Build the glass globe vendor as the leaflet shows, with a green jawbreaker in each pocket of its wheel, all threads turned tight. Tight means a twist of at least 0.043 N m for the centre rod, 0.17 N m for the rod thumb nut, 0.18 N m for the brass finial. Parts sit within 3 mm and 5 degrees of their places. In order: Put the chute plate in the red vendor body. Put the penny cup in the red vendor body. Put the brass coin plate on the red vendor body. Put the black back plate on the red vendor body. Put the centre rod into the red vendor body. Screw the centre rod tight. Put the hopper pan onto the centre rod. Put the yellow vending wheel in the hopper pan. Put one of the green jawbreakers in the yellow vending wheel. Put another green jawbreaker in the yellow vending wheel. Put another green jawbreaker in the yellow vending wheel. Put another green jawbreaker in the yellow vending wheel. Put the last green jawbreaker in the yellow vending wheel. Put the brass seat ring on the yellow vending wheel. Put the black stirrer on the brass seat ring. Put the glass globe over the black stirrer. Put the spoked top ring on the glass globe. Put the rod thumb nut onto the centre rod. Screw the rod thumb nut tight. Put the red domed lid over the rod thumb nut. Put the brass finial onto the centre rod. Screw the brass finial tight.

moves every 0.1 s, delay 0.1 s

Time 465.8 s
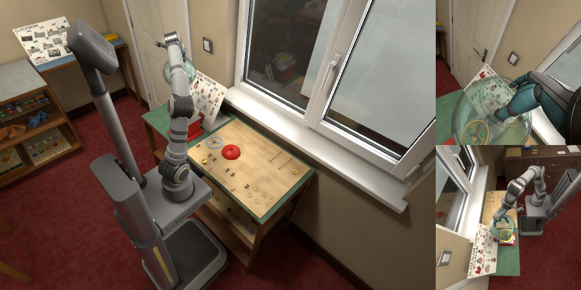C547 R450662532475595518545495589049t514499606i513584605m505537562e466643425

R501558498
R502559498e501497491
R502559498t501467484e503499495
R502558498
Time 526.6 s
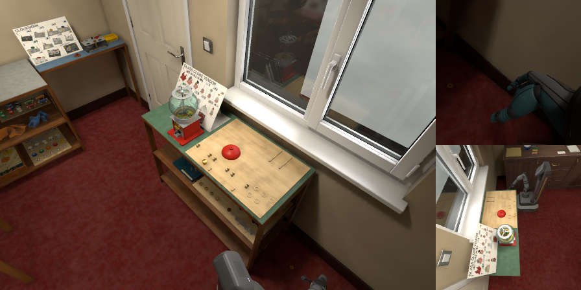C547 R640894344496600507580499560038t513504605i513573605m505537562e583786296

R498554528515502511500t499509500i499495500
R499556528516502511500t500503500i500495500
R499557529516503511500t500502500
R499558529516503511500t500502500
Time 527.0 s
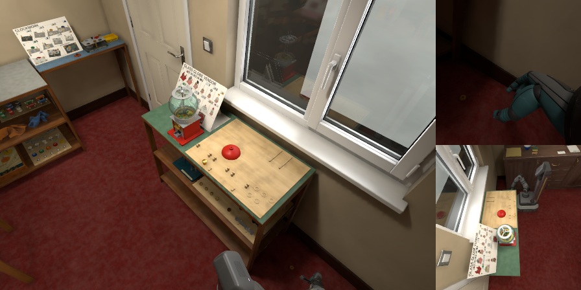C547 R639914355482595526581500558029t513509605i513566605m505537562e600799301

R499557530516503511500t500503500
R499557530517503511500t500500499i500499500
R499557531517503511500t500506499i500493499m500500499
R499557531517503511500t500502500i499500500m501500500e528578496
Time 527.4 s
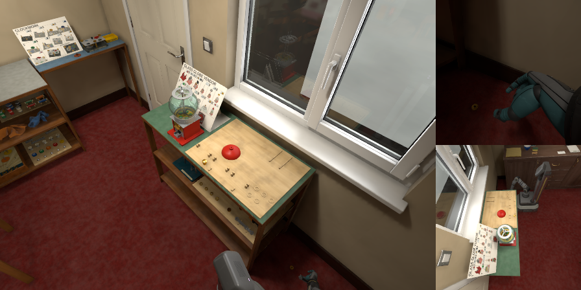C547 R639932366472586542583500556024t513513604i513562605m505537562e614819300

R499557531517503511500i500502500m500500501e519577502
R499555529516503510500m500500501
R498553527514503509500
R498547523510502507500
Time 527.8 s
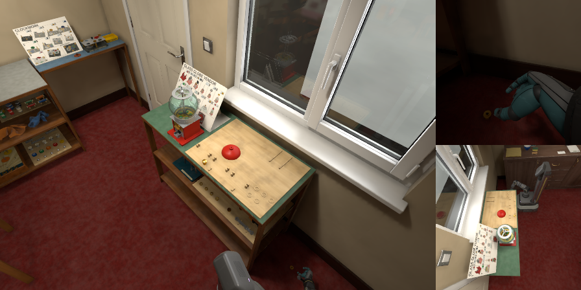C547 R638947374465576555584500554025t513513605i513566605m505537563e619843301

R498542520507502504500
R499537517
R498534515
R498532513
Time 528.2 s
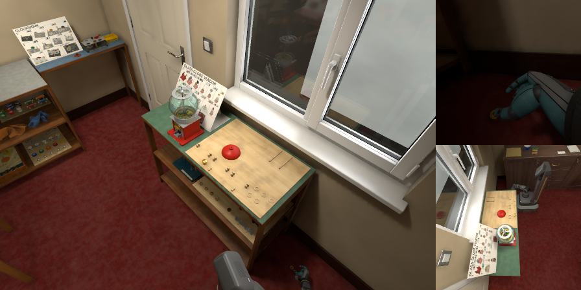C547 R637960380462571560585500553025t513513605i513566605m505537563e618859305

R498529512
R499524510
R499517507
R499510504
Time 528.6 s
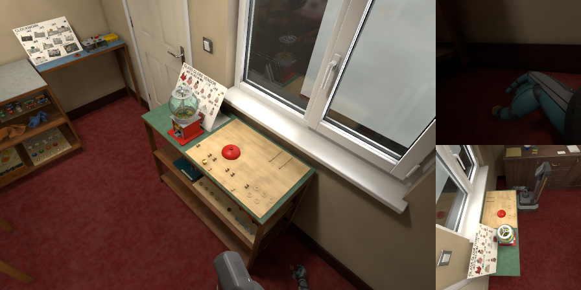C547 R636968384463571560585500553025t513513605i513566605m505537563e614868309

hold
R500502501
hold
hold
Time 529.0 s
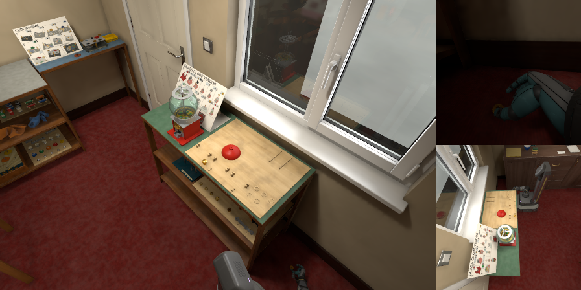C547 R636969384463571560585500553025t513513605i513566605m505537563e614869310

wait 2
R499502501
R497506502
R495511503
R493515504
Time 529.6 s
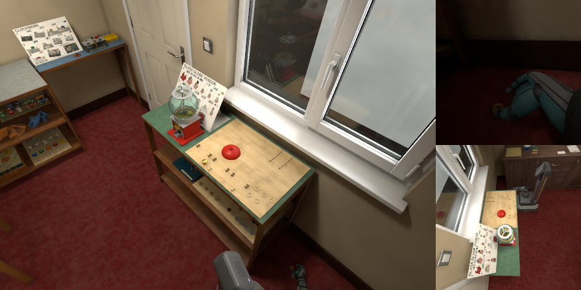C547 R636972385463571560585500553025t513513605i513566605m505537563e613870311

R494517504
R495516504
R497512503
R497509502
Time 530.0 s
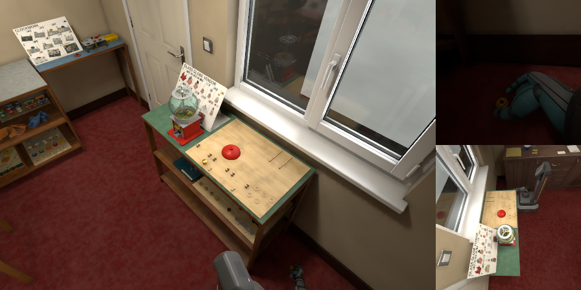C547 R634976386463571560585500553025t513513605i513566605m505537563e610875313

hold
hold
hold
hold
hold
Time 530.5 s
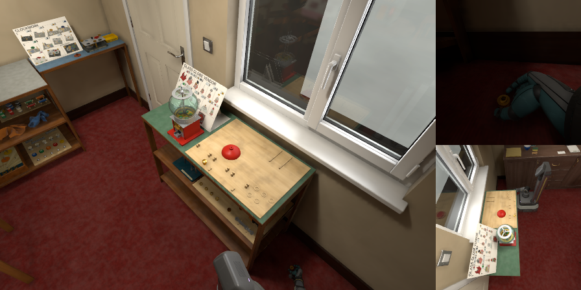C547 R634977386463571560585500552025t513513605i513566605m505537563e609877313

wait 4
R500499499
hold
hold
hold
R500500500
hold
hold
hold
Rt500506500i500495500
R500500500
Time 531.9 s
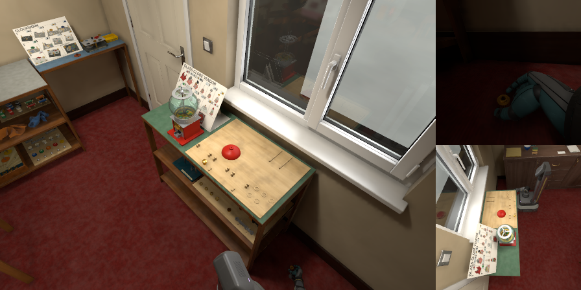C547 R634977386463571560585500552024t513514605i513565605m505537563e609877313

hold
Rt500505500i500496500
Rt500505500i500496500
Ri500496500
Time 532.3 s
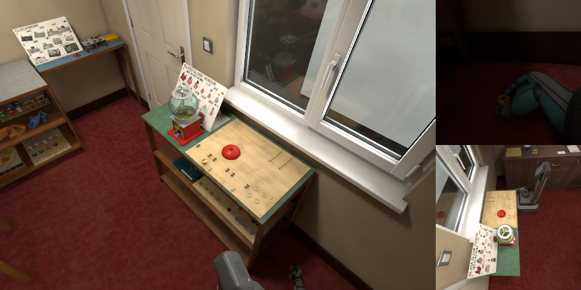C547 R634977386463571560585500552014t513521605i513559605m505537563e609877313

Rt500505500i500496500
Rt500505500i500496500
Rt500500499i500496500
Rt500504498i500497499m500500499
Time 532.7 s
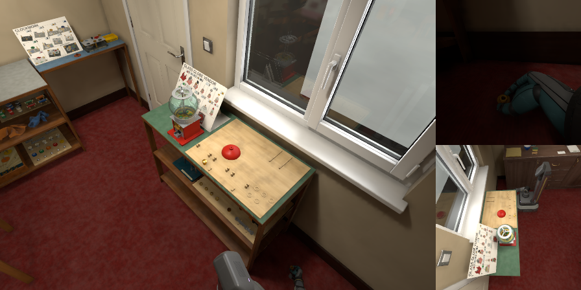C547 R634977386463571560585500552011t513523605i513556606m505537563e609877313

Rt501508498i501493498m500500497
Rt501511498i501492498
Rt501510498m500500497
Ri501491498m500500497
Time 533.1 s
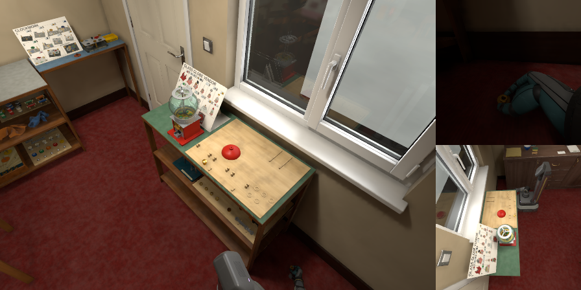C547 R634977386463571560585500552009t513525604i513556605m505537560e609877313

hold
Rm500500497
hold
hold
Rm500500498
hold
hold
Rm500501498
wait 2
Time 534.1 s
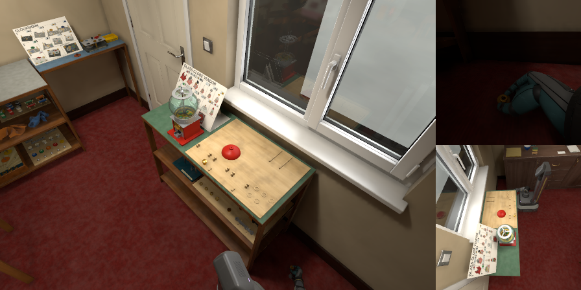C547 R634977386463571560585500552009t513525604i513556605m505538553e609877313

R500498500
R500496500
R501491499499500499500
R501488498496500498500
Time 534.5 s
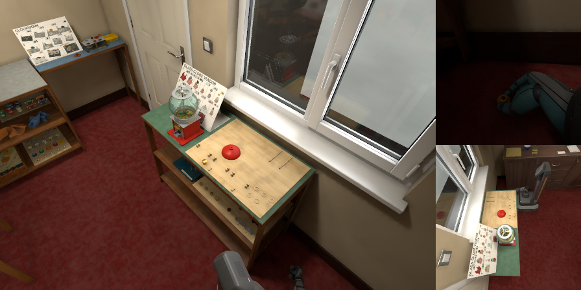C547 R634976386464571560585500552009t513525604i513556605m505538553e610876313

R502486496492500495500
R502487495487500492500
R502489493483499490500
R501493491480499489500
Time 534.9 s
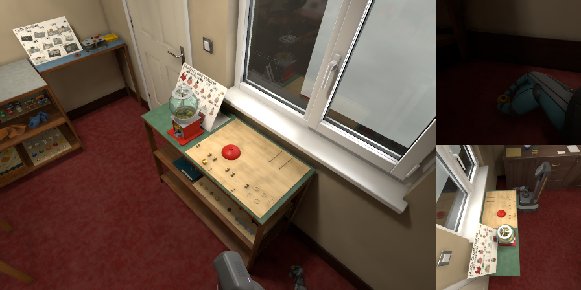C547 R635973384469580551585499552009t513525604i513556605m505538553e614867312

R501496490479499488500
R501498489478500487500
R502498490478500486500
R503498490478500486500
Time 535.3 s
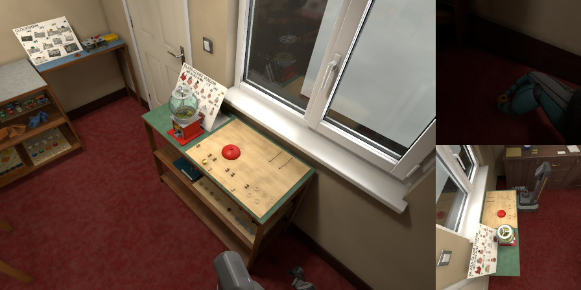C547 R635972381480593531585501553009t513525604i513556605m505538553e612857324

R504498491478500486500
R504498491478500486500
R504498491478500485500e459492549
R503498492479500485500
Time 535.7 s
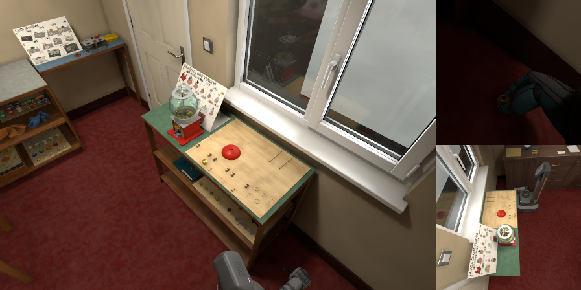C547 R636973376494599508585501553009t513525604i513556605m505538553e603851340

R503499492479500485500
R502499492479501486500
R502499492478501486500
R503499492478501486500
